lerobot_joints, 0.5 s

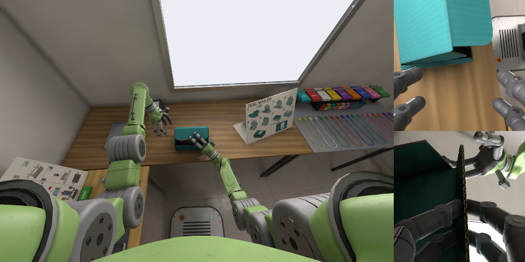R joints -6 -1 6 58 155 -75 -138, 537 11 169, 61 71 36, -49 -1 87, 0, tips 19 -2 145, 18 10 146, -18 7 145, -18 -5 145. L joints 6 21 62 13 70 -136 42, 574 174 195, -18 -33 -93, -98 13 14, 80, tips 18 48 147, 18 -48 147, -18 -48 147, -18 48 147. Torso joints 778. Base. Camera 107 -2 834, 57 -1 -82, -2 -100 0
{"right_j1.pos": -6.0, "right_j2.pos": -1.1, "right_j3.pos": 5.9, "right_j4.pos": 58.3, "right_j5.pos": 155.5, "right_j6.pos": -74.8, "right_j7.pos": -137.9, "right_grip.pos": 0, "right_thumb_x.pos": 18.8, "right_thumb_y.pos": -1.8, "right_thumb_z.pos": 144.7, "right_index_x.pos": 18.4, "right_index_y.pos": 10.5, "right_index_z.pos": 146.0, "right_middle_x.pos": -18.4, "right_middle_y.pos": 7.1, "right_middle_z.pos": 144.9, "right_ring_x.pos": -18.4, "right_ring_y.pos": -5.4, "right_ring_z.pos": 144.9, "left_j1.pos": 6.2, "left_j2.pos": 20.7, "left_j3.pos": 61.6, "left_j4.pos": 12.7, "left_j5.pos": 69.6, "left_j6.pos": -135.8, "left_j7.pos": 42.2, "left_grip.pos": 64, "left_thumb_x.pos": 18.5, "left_thumb_y.pos": 48.3, "left_thumb_z.pos": 147.1, "left_index_x.pos": 18.4, "left_index_y.pos": -47.9, "left_index_z.pos": 147.0, "left_middle_x.pos": -18.4, "left_middle_y.pos": -47.5, "left_middle_z.pos": 147.1, "left_ring_x.pos": -18.4, "left_ring_y.pos": 47.8, "left_ring_z.pos": 147.0, "t1.pos": 777.9, "forward.pos": 0.0, "left.pos": 0.0, "turn_left.pos": 0.0}

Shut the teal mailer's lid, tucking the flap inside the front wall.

{"right_j1.pos": -6.0, "right_j2.pos": -1.7, "right_j3.pos": 7.3, "right_j4.pos": 57.6, "right_j5.pos": 155.8, "right_j6.pos": -75.4, "right_j7.pos": -138.9, "right_grip.pos": 0, "right_thumb_x.pos": 18.2, "right_thumb_y.pos": 19.4, "right_thumb_z.pos": 130.6, "right_index_x.pos": 18.4, "right_index_y.pos": -27.7, "right_index_z.pos": 120.7, "right_middle_x.pos": -18.4, "right_middle_y.pos": -22.9, "right_middle_z.pos": 124.9, "right_ring_x.pos": -18.4, "right_ring_y.pos": 27.6, "right_ring_z.pos": 122.5, "left_j1.pos": -0.7, "left_j2.pos": 28.1, "left_j3.pos": 50.9, "left_j4.pos": 13.7, "left_j5.pos": 76.5, "left_j6.pos": -135.0, "left_j7.pos": 58.7, "left_grip.pos": 64, "left_thumb_x.pos": 18.5, "left_thumb_y.pos": 47.8, "left_thumb_z.pos": 146.8, "left_index_x.pos": 18.4, "left_index_y.pos": -47.5, "left_index_z.pos": 147.0, "left_middle_x.pos": -18.4, "left_middle_y.pos": -46.9, "left_middle_z.pos": 147.0, "left_ring_x.pos": -18.4, "left_ring_y.pos": 47.9, "left_ring_z.pos": 147.1, "t1.pos": 774.2, "forward.pos": 0.0, "left.pos": 0.0, "turn_left.pos": 0.0}
